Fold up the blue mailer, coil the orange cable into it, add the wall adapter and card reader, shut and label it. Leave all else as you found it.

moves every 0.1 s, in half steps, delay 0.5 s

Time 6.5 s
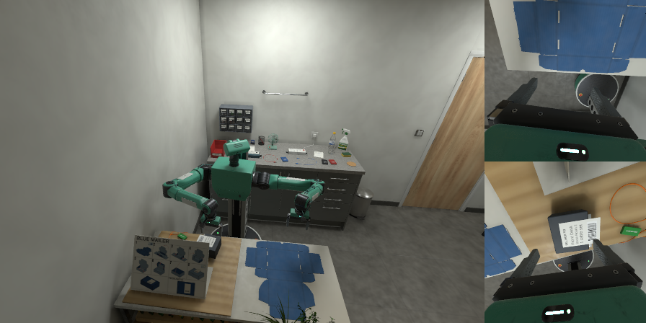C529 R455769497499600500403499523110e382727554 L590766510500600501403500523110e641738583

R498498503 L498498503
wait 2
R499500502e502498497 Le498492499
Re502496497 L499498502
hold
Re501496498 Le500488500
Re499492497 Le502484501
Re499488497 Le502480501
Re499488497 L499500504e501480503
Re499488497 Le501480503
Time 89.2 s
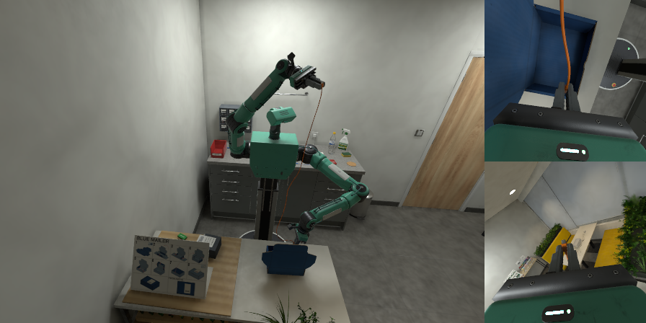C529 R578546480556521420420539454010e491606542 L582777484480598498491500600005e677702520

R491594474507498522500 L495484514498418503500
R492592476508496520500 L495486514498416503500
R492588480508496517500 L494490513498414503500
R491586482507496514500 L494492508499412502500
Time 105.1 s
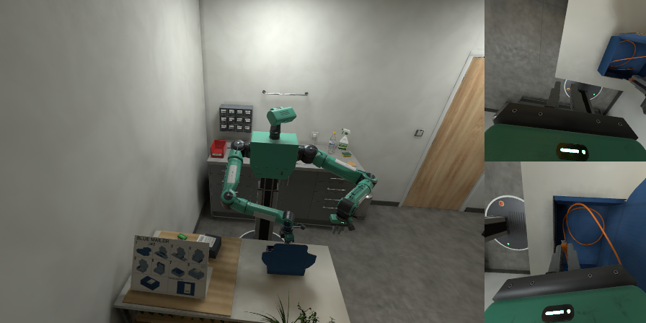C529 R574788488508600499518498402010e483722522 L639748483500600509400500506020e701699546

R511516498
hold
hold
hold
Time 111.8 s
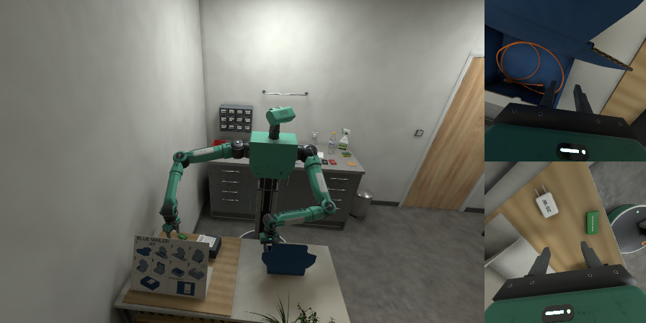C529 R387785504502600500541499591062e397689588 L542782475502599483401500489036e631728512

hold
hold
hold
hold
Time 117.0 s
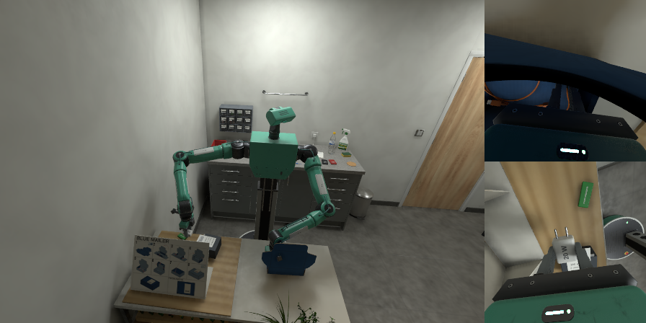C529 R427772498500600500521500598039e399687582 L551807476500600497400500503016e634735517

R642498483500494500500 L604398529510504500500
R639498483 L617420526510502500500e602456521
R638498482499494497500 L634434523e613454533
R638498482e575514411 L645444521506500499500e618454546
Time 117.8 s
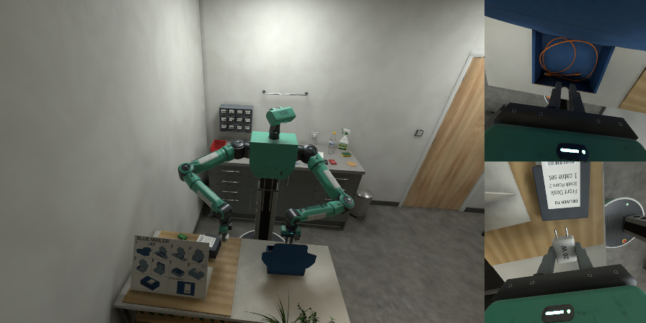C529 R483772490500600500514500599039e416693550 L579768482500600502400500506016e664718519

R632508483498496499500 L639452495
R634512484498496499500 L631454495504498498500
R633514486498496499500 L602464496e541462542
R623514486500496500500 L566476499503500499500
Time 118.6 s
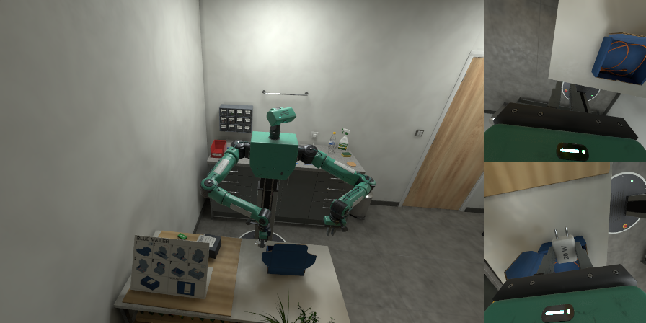C529 R540775482500600500508500600039e457701521 L635749482500600508400500506016e700700544

R513500502
R505498503498498499500 L498498503
hold
hold
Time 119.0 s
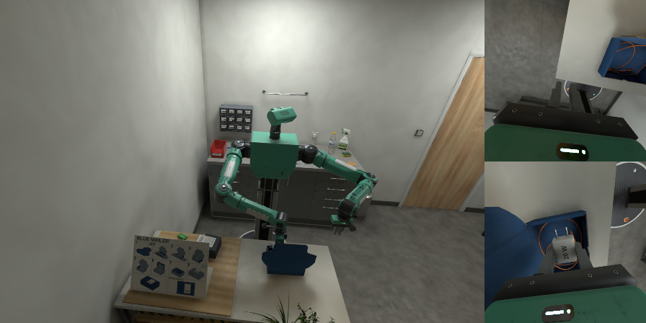C529 R559778480500600501506499600039e475704517 L640748482500600509400500506016e701698546

hold
hold
R494498501
R492498502 L495498504
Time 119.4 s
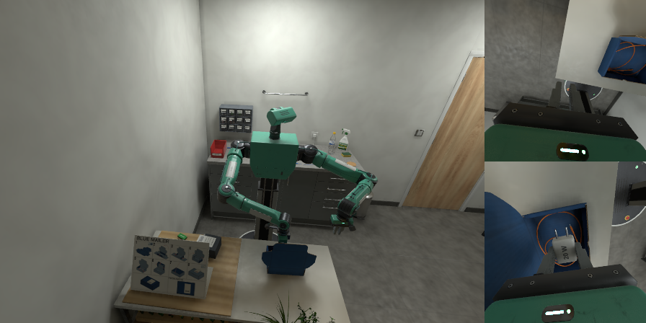C529 R561778480500600500506500600039e477704516 L640748482501600509400500506016e701698546

L493498503
R496498502
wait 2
R537514499
R577532494
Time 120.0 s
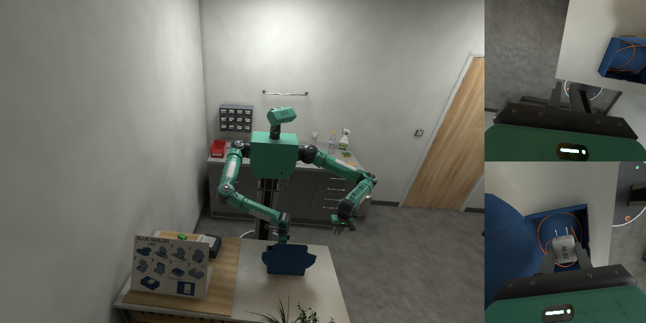C529 R560778480500600500506500600039e476704516 L639748482501600509400500506016e701698546

R591546494500500500500
R581556494
R553568497
R529576500
R511576502
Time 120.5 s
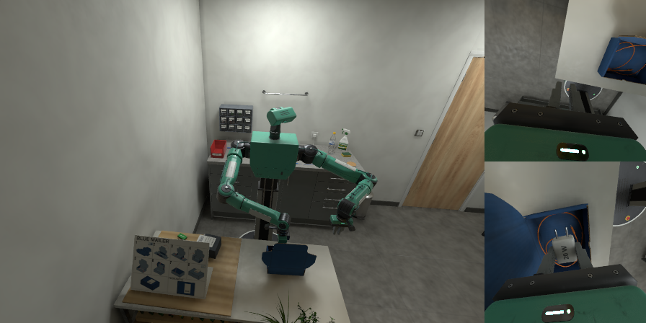C529 R565780479500600500506500600039e484706516 L639748482501600509400500506016e701698546

R508568503
R503554502
R501534503500500500511
R498516503
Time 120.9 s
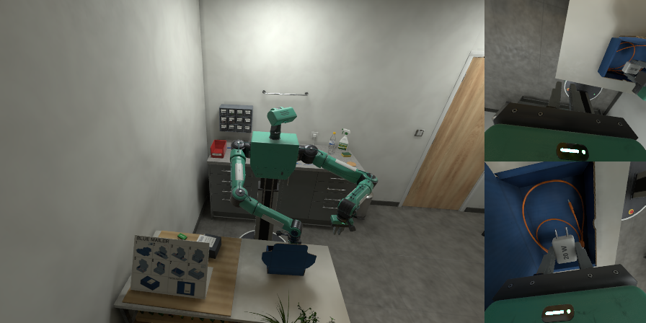C529 R579793477500600500506500600039e500714518 L639748482500600509400500506016e701698546

hold
hold
hold
R499496502
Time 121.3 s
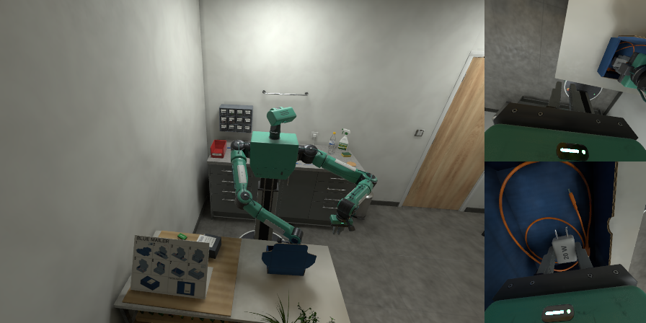C529 R581807477500600500506500600040e505720521 L639748482501600509400500506016e701698546

hold
hold
hold
R498488503
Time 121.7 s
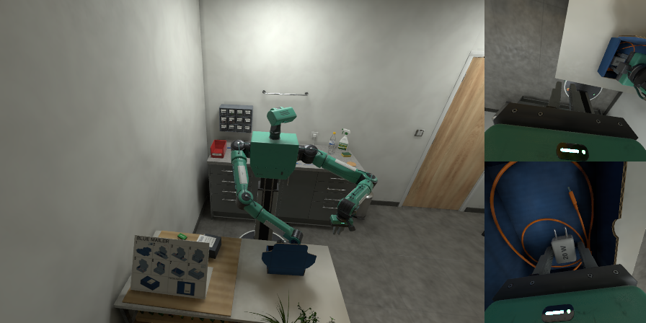C529 R581808477500600500506500600050e505720521 L639748482501600509400500506016e701698546

R498474503
R497452501
R499430502500500500504
R497400501
R493382503
R470392509498504499500
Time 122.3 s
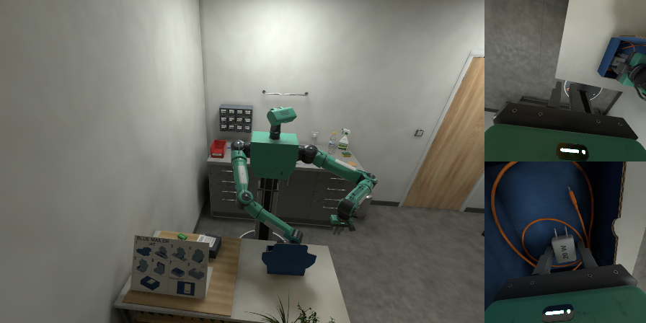C529 R581806477500600500506500600050e504719521 L639748482501600509400500506016e701698546

R440418517499506497500
R406454526501506496500
R381484530 L496496502
R364498534501502498500
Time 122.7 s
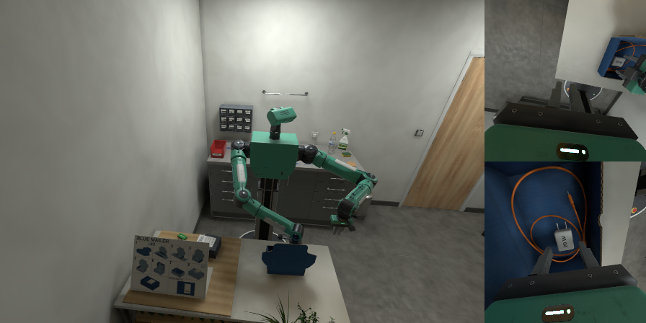C529 R581787477500600500506500600054e499710517 L639748482501600509400500506016e701698546

R363500535501502498500
R363500535501502498500
R363500535
R364500534501500498500
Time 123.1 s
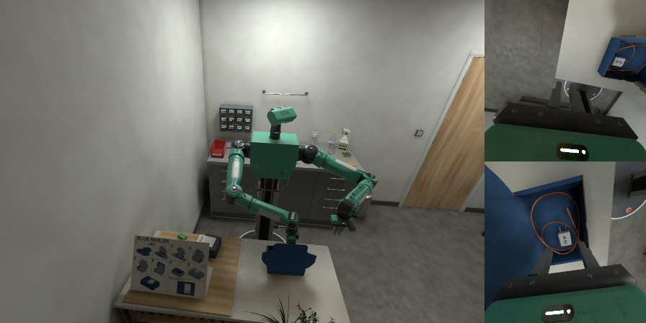C529 R567776481502600499509500600054e477703516 L639748482500600509400500506016e701698546

R366502535501502498500
R364502534500504500500e394480571
R364502534501506503500e405478573
R368504531501506503500e411478578
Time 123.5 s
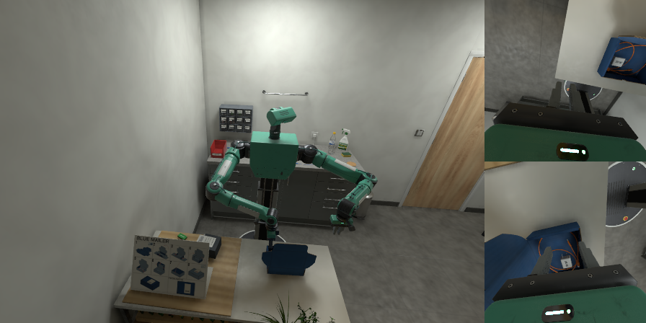C529 R539776487504600499510500599054e450702525 L639748482501600509400500506016e701698546

R367508533501508503500
R368506531501510503500
R364508534502512501500
R367510533502512501500
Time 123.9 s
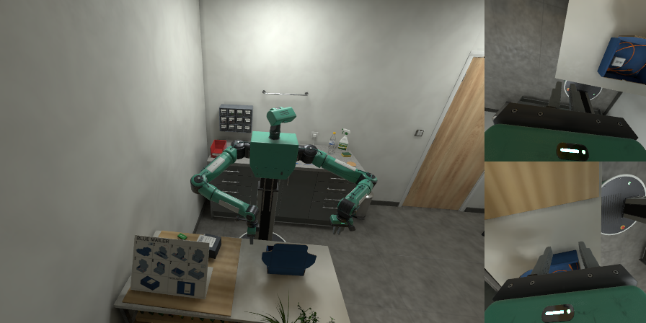C529 R511776494505600499512500599054e427698540 L639748482501600509400500506016e701698546

R366510535501512503500
R368510534501512503500e456480586
R368510534501512503500e462480585
R371512534501514503500e470480576
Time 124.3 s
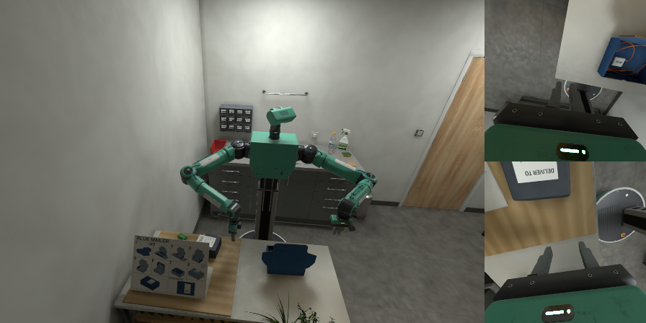C529 R481778501503600499519500598054e411694558 L639748482501600509400500506016e701698546

R370514535501516503500
R370516535499516502500
R372518536500516500500
R376518537502518501500
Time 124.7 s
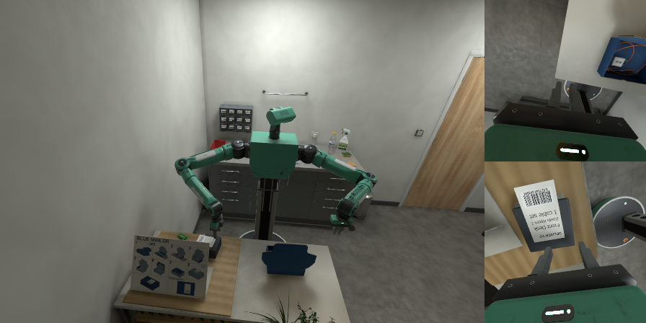C529 R456780507502600500527500596054e401691578 L639747482501600509400500506016e701698546

R384518533501518503500
R402516528501516503500
R422512522499512502500
R448508516500510500500
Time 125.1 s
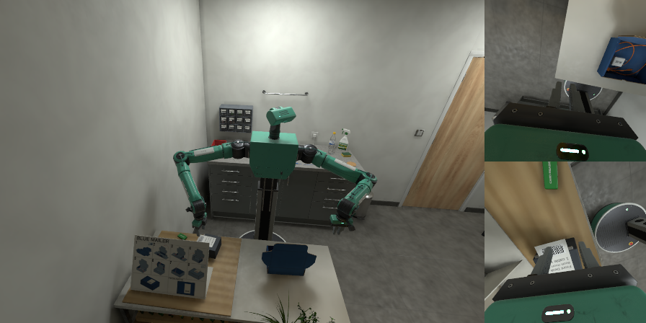C529 R429784514501600499537500593054e396688594 L639748482501600509400500506016e701698546

R469504510
R487500505
hold
hold
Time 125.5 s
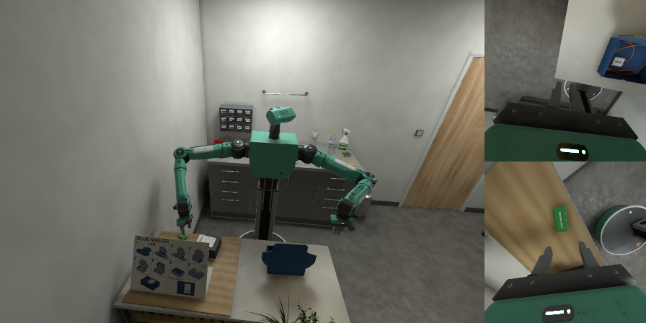C529 R406788520501600500548500588054e395686601 L639747482501600509400500506016e701698546

hold
hold
R503498502
R505498503
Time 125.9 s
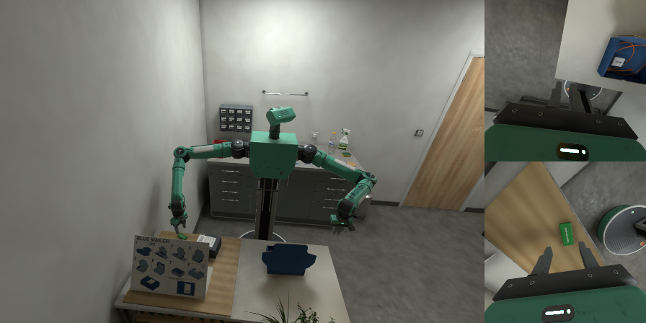C529 R400789521501600500551500586054e395686602 L639747482501600509400500506016e701698546

R507498504
hold
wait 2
R499528504
R499556509500496500500
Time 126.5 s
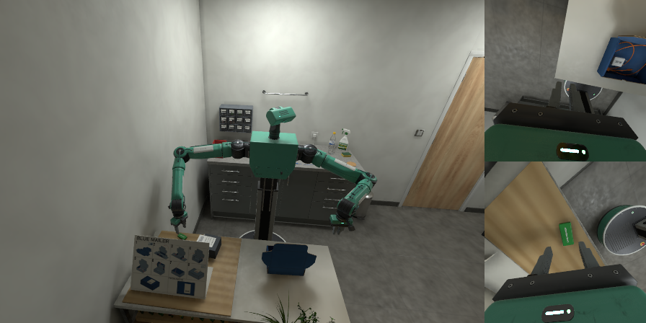C529 R401789522501600500551500586054e395686602 L639747482501600509400500506016e701698546

R499564509e505516467
R499554504499496502500
R499546502
R502544504
R501526503
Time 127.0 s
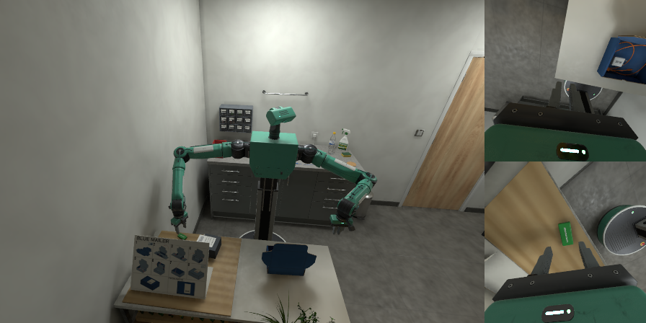C529 R401795523501600500550499587054e395688600 L639747482501600509400500506016e701698546

hold
hold
R501496503500500500471
hold
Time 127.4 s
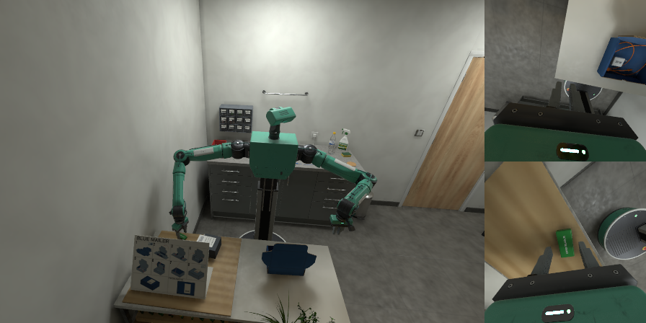C529 R400804523500600500549500587054e396691595 L639748482501600509400500506016e701698546

hold
hold
hold
hold
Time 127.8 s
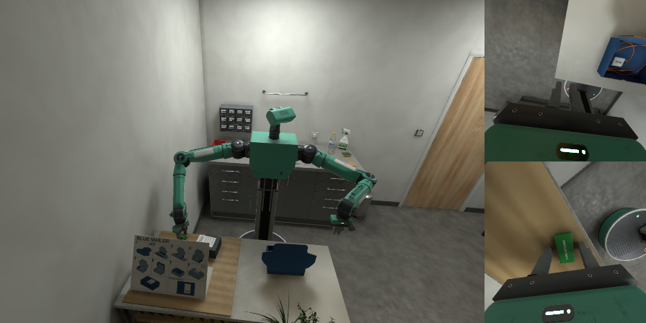C529 R400807523500600500549500587054e396692594 L639747482501600509400500506016e701698546

R502484501500500500493
R502466501500500500504
R502442501
R507424500
R527420496500498500500
R556428489502494501500
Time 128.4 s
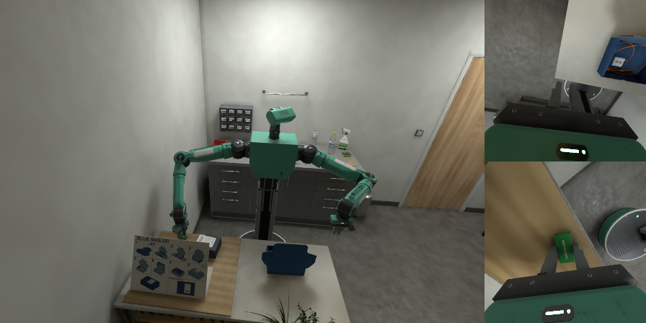C529 R400807523500600500549500587031e396691595 L639747482501600509400500506016e701698546

R598438477501490503500
R632446469502486504500
R650456464502484504500e510508435
R653466463502484501500e516510419
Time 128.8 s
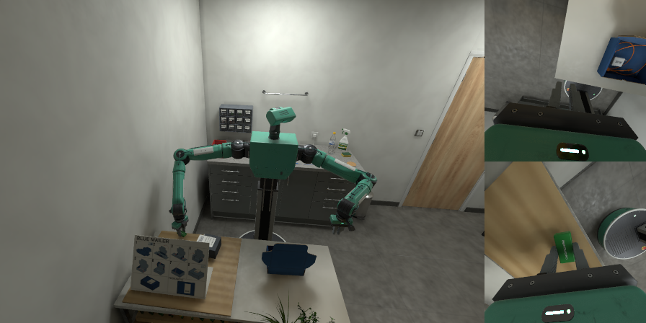C529 R401794523500600500548500587031e395687601 L638747482501600509400500506016e701698546

R643472464501484498500e522510411
R634478465501486498500
R630482465499486497500
R629484462498486496500
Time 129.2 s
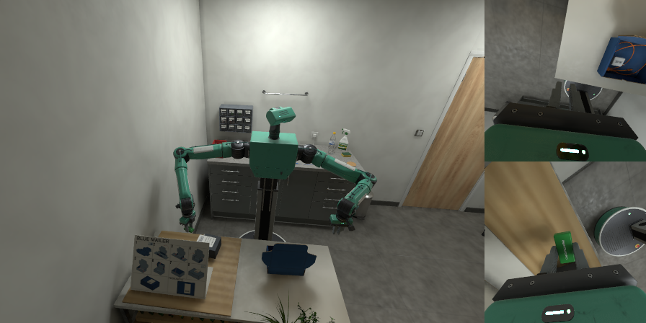C529 R423782518498600501541500591031e396687594 L639747482501600509400500506016e701698546

R628488464498486496500
R629492462499488497500e558518397
R629496462499488497500e565516397
R628500461499488497500e572518401
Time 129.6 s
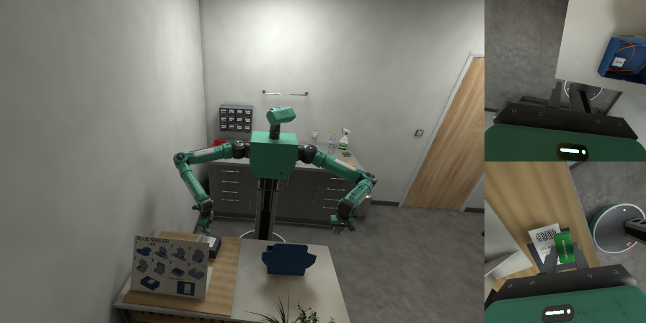C529 R455776509498600501530500595031e401690576 L639748482501600509400500506016e701698546

R628502461499488497500e581522405
R628504461499488497500e589520408
R627504462498490499500
R628504464498492499500
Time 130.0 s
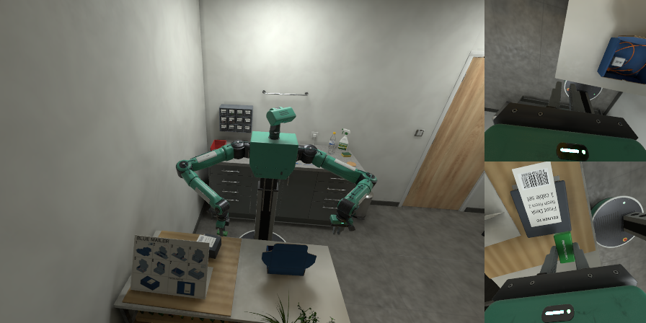C529 R479775502499600501522499598031e412693556 L639747482501600509400500506016e701698546

R630504465498492499500
R626504467498494499500
R625504469498494499500
R623504472498494499500
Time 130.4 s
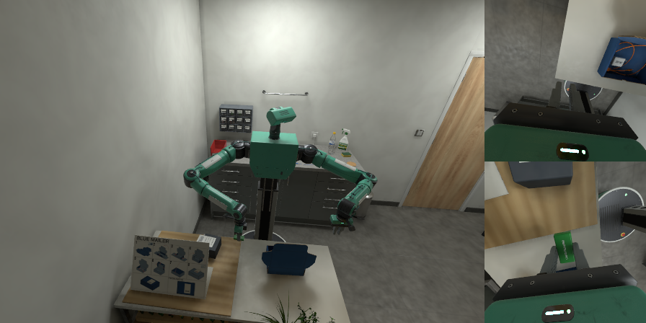C529 R505776493501600501514499599031e430698537 L639748482501600509400500506016e701698546

R611504476
R591504479500498500500
R561502485
R536500493
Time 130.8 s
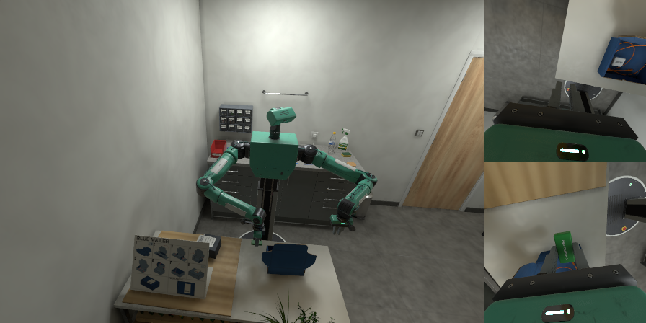C529 R532777485500600500509500600031e453702523 L639748482501600509400500506016e701698546

R514498497
R503498502
R498498503
hold
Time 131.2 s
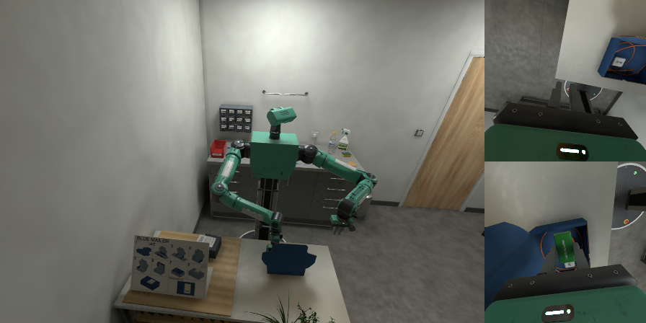C529 R554778480500600501506499600031e472704517 L639748482501600509400500506016e701698546

hold
hold
R496498502
R494498501
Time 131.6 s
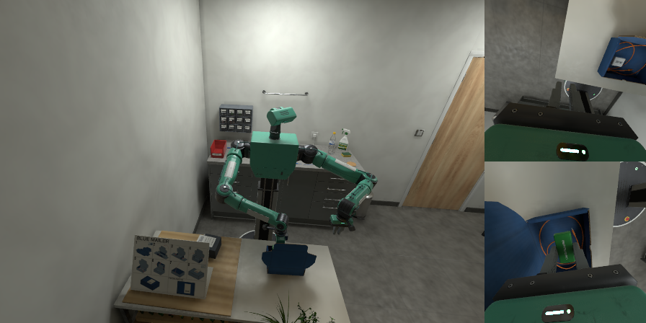C529 R557779479500600501506499600031e474704517 L639748482501600509400500506016e701698546

R494498501
hold
hold
hold
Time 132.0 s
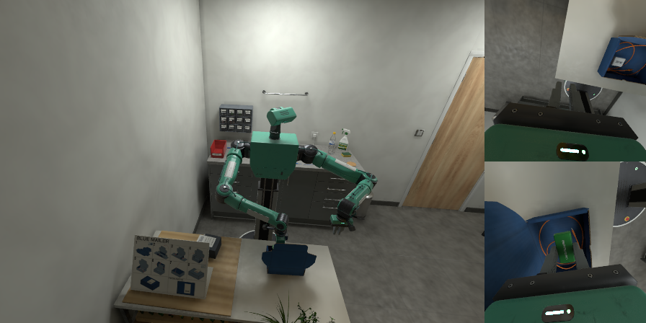C529 R557779479500600501506499600031e474704517 L639748482501600509400500506016e701698546

R497528498
R496558492
R496574495
R497570498
R499568502
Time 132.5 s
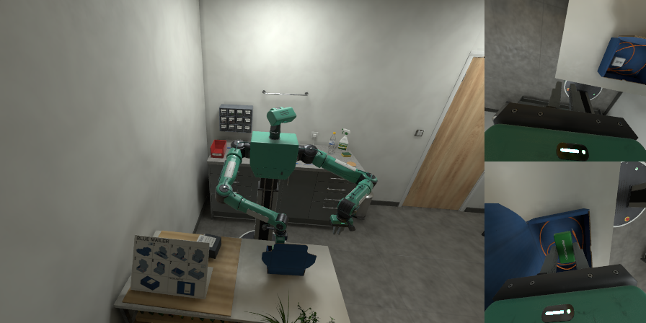C529 R557779479500600501506499600031e474704517 L639748482501600509400500506016e701698546

R499564502
R498558503
R498546503
R498534503
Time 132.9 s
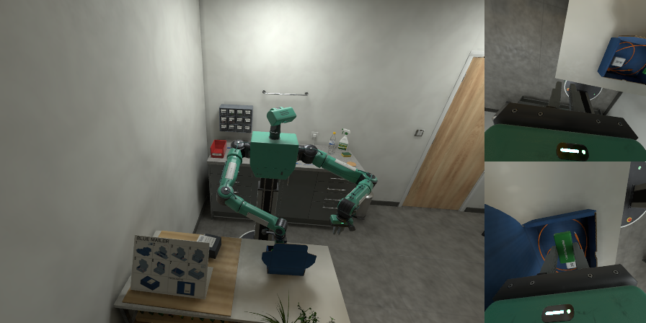C529 R556792477500600501506499600031e477711519 L639748482501600509400500506016e701698546

R499524502497500501511
R498512503
R498502503500500500500
hold
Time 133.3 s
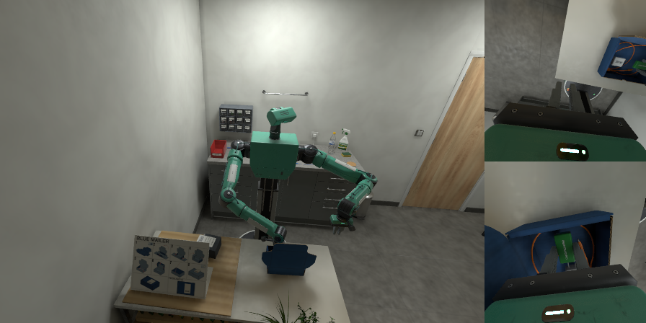C529 R556804477500600501506499600031e480718521 L639748482501600509400500506016e701698546

hold
hold
R499474502 L483500489495522504514
R499446502 L468504476493546507500
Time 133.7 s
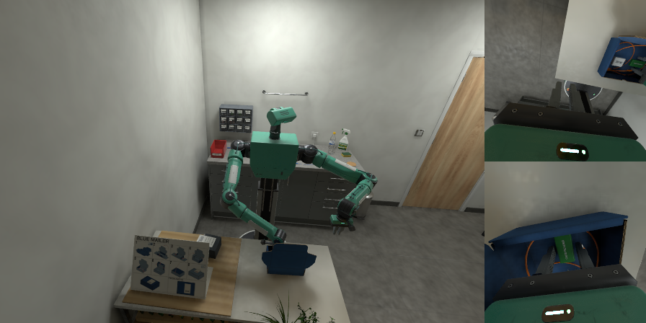C529 R557808477500600500506500600042e481719521 L639748482501600509400500506016e701698546

R497410501 L459504468492556509500
R499388502 L459504468492556509500
R497374501 L459504468492556509500
R491378503500500500488 L461504469492556509500
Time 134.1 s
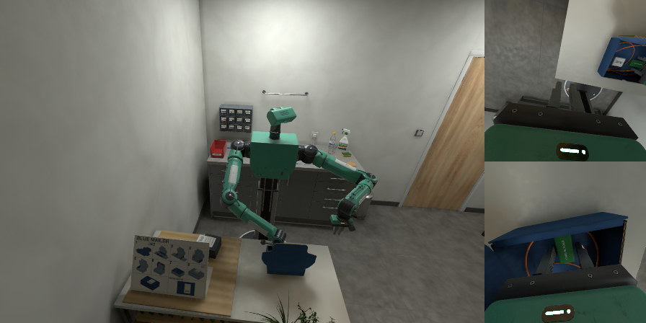C529 R556807477500600500506500600042e481719521 L638748481500600508401499512030e701699545

R462384503501498503500 L461504469492556509500
R430394501501498506500 L460504470492556509500e474504470
R415406493 L457504471492556509500
R419418481 L458502469492554509500
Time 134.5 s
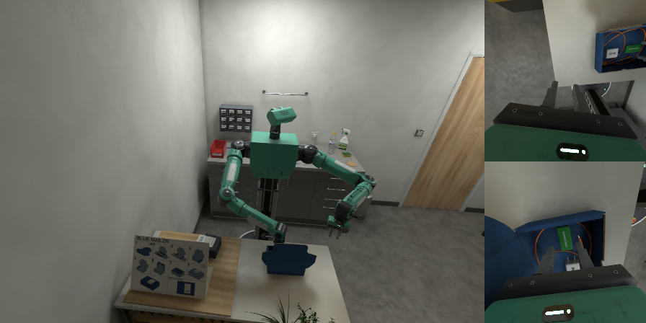C529 R556789477500600500506500600042e475708518 L631749475496600504411495545030e696701540

R436434445501500498500 L460504470492554509500
R455450409501500496500 L461504469492556509500
R480486412 L464506468492556509500
R500512440 L460508470492554509500
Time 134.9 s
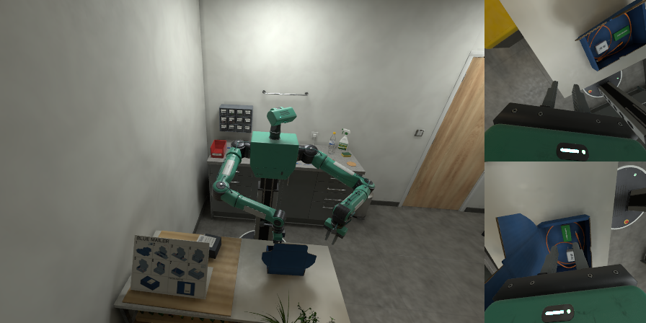C529 R547766477498600500505500600030e463695518 L623750468491600501437493577030e691702534

R506518473500502500500 L446516476492550509500
R502506494 L435524482493542507500
L451518494496526502500
L478506500
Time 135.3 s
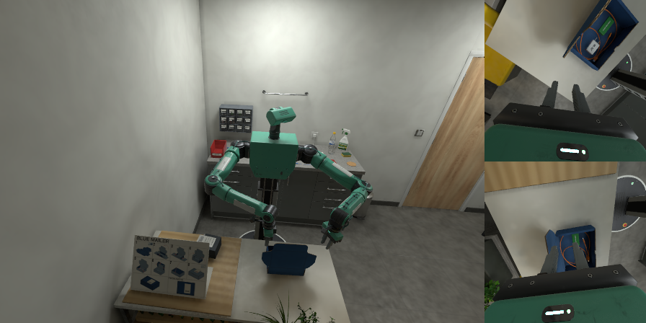C529 R536753463500600500505500600030e461690518 L615752461484599501472495596030e685705529

hold
hold
hold
hold
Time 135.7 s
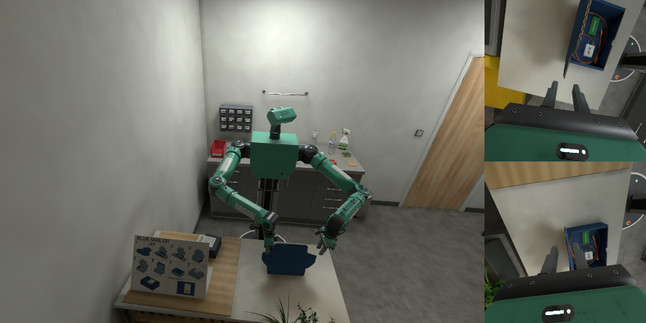C529 R537756457500600501506499600030e464691517 L604756455479598502505499600030e678708523

R493514503500500510500 L491514503
R492530504500500517500 L486532503499500502500
R494538506500500514500 L488540504
R495534504501500506496 L493534503500500500496
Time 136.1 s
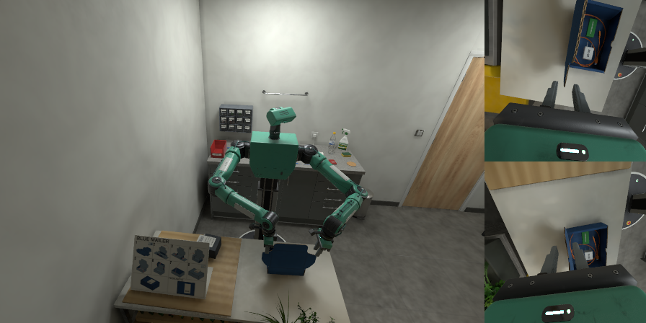C529 R537756458500600501506499600030e465691517 L603756455479598502507499600030e678708523

R495522504 L492522504
R495512504500500500496 L492510504
L495502504498500499496
R498500503498500499496
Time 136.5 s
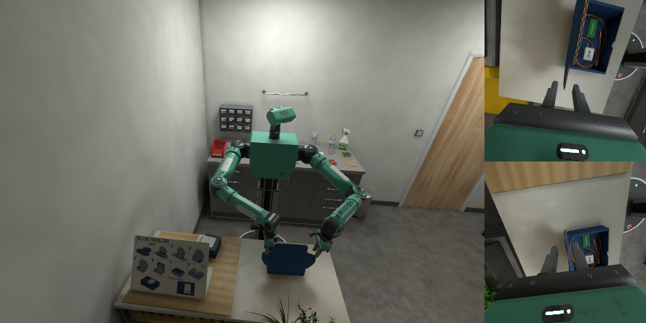C529 R536760458493600501506500600030e468692516 L602761455479598502506499600030e676711523

R499496504498508499500 L499498504500492500496e499494497
R500498507500518500496 L500496507500482500500
R499498512500530500500 L499496512500470500496
R500498517500542500496 L496498517500458500500
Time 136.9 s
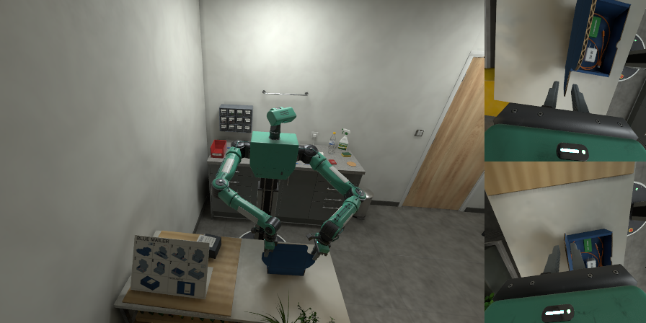C529 R535765458491600501506499600022e469694516 L601765455479598502507499600022e676712523

R504496519500556500500 L494498520500444500496
R507498522500564500497 L493496522498436499500
R510498521500568500500 L490496522497432501497
R512498522500572500497 L486498524499428502500
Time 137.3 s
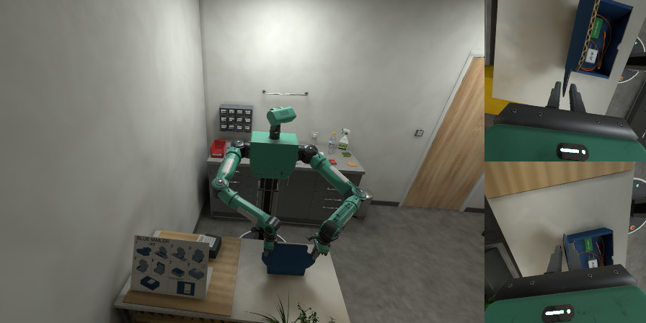C529 R536765459492600502514499599014e468694516 L601765456479598500498499600014e677711524

R514498522497574501500 L484500523499426502497
R515500520496572499500 L483500522496428499500
R516502523491572499500 L482502524492428502500
R518502524487570498500 L480504525488430504500e492520504
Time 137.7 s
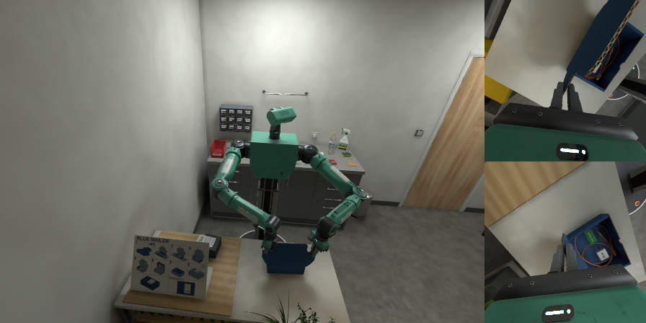C529 R537765463493600505558500582005e468696517 L600765460481598490453500588005e680713528

R518506527483564496506 L481506528484436506500
R518508527479560495500 L482510531478440507506
R518512531474554492500e480510508 L482514534473448508500
R515516534470546491500e479512510 L485518536469458510500
